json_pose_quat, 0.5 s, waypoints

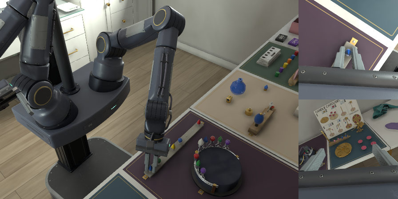R 202 -353 300, 92 -19 -36, -29 -92 -27, 110. L 487 -84 27, 13 -31 -94, -93 -36 -1, 15. Base. Camera 804 -520 809, -45 61 -65, 80 60 0
{"right": {"position": [0.202, -0.353, 0.300], "rotation": [0.025, -0.798, 0.201, -0.567], "gripper": 0.110}, "left": {"position": [0.487, -0.084, 0.027], "rotation": [0.094, 0.811, -0.559, 0.143], "gripper": 0.015}, "base": [0.000, 0.000, 0.000]}

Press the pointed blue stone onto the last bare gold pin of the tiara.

{"left": {"position": [0.495, -0.075, 0.075], "rotation": [0.094, 0.812, -0.558, 0.144], "gripper": 0.000}}
